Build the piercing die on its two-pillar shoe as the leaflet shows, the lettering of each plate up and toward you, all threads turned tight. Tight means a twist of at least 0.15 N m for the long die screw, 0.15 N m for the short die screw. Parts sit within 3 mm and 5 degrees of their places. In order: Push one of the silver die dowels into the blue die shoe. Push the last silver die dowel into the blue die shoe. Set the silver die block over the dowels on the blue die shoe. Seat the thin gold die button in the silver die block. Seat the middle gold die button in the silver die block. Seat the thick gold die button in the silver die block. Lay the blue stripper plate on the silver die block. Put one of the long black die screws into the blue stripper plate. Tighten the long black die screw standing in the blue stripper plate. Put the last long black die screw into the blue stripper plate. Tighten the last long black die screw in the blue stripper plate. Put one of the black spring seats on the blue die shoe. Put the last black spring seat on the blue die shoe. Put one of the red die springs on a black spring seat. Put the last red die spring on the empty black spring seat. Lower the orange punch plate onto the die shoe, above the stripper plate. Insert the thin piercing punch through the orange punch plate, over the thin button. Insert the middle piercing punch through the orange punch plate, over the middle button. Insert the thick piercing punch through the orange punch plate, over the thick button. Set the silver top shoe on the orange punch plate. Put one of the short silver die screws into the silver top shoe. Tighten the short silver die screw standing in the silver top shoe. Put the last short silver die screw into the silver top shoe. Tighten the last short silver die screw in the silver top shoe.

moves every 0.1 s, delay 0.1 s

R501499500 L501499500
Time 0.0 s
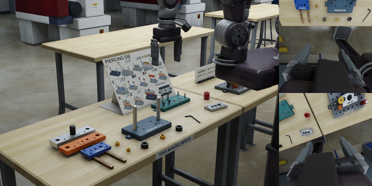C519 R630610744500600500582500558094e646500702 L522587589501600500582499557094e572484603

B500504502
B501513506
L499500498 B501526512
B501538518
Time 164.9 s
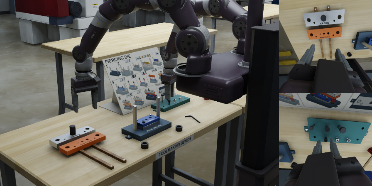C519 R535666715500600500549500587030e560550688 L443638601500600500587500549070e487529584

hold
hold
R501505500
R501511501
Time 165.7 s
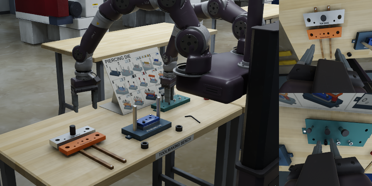C519 R535671715500600500549500587030e559554688 L443638602500600500587500549070e487529584

hold
R501499499500499500471
hold
hold
hold
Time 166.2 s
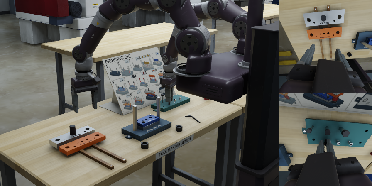C519 R535671715500600500548500588012e559554688 L443638601500600500587500549070e487529584

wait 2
R501491500
R501482500
R501475499500499500500
R500471496500496500500
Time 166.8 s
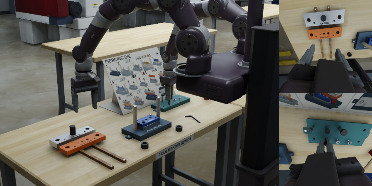C519 R535668715500600500548500587012e559551688 L443638602500600500587500549070e487529584

R497466486500486500500
R494464476499476500500
R492467469499469500500
R491473466499465500500
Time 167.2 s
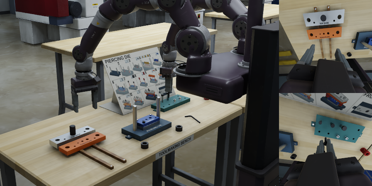C519 R534654710499600501530500595012e559538683 L443638602500600500587500549070e487529584

R491478466499463500500
R491481469499463499500
R492482471500463499500
R493483472500463500500
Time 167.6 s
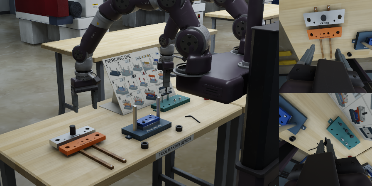C519 R529644696500600500478500598012e557527674 L443638601500600500587500549070e487529584

R494483473499463500500
R494483474499464500500
R493484474499464500500
R493485474499464500500
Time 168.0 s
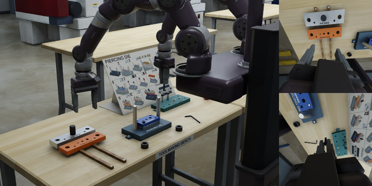C519 R526637685500600500430500572012e556520665 L443638601500600500587500549070e487529584

R493486474500464500500
R493487474500464500500
R493489473499463500500
R493491472499464500500
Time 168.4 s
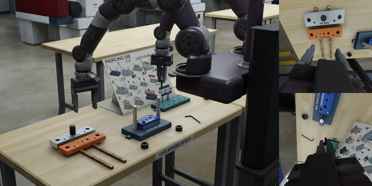C519 R522631673500600501403500525012e556515657 L443638601500600500587500549070e487529584

R493495471499464500500
R493500470499464500500
R492509470499464501500
R492518472499464501500
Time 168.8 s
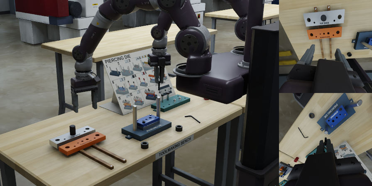C519 R519629661501600500404501471012e554513649 L443638601500600500587500549070e487529584

R495528478500464501500
R497536483500464501500
R498541489499468501500
R500541494499474501500
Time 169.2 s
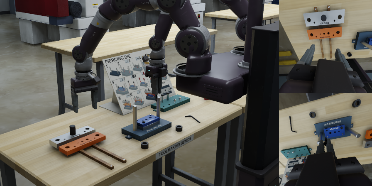C519 R515640651500600500433501425012e547522644 L443638601500600500587500549070e487529585

R501531498500484501500
R502519500500492501500
R502510500
R502505500500499500500
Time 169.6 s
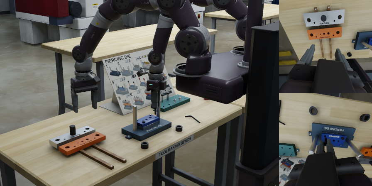C519 R515654649500600500456500410012e542533644 L443638601500600500587500549070e487529585

R501502500
R501501500
hold
hold
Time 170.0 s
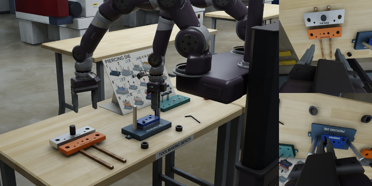C519 R515656649500600500457500410012e541534644 L443638601500600500587500549070e487529584

hold
hold
R502499501
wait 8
R502501500501500501500
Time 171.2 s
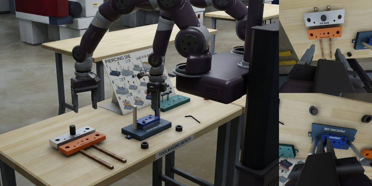C519 R515656649500600500457500410012e541534645 L443638601500600500587500549070e487529584

R502503500
R502504500
R502503500
R502502500
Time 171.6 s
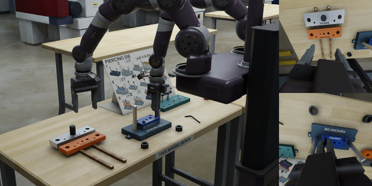C519 R515657649499600501457500410012e541535644 L443638601500600500587500549070e487529584

R501502500
R501503500
R501503500
hold
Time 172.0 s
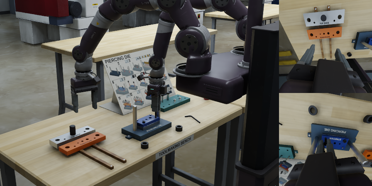C519 R515659649499600501457500410012e540536644 L443638601500600500587500549070e487529585

hold
R502499500
hold
R502500500
R501504500
R501509500
